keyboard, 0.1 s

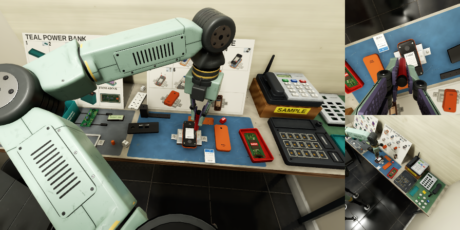R 78 365 357, 0 100 1, -92 -1 40, 13. Base. Head 4 45. Camera 1321, 0 71 70, 100 0 0

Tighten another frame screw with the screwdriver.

> f2 s4 q1 x13
